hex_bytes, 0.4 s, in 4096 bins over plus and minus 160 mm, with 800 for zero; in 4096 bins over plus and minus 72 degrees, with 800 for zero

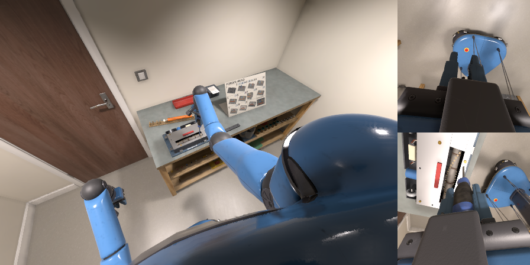R 6 693 636, 0 100 0, 82 0 -57, 30. L -378 759 159, 0 100 1, 89 0 45, 22. Base. Head -27 52. Camera 1763, 0 79 62, 100 0 0

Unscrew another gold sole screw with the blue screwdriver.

7E57E98047FF7FBD1CFFB800800800800800800C4B800800800800800
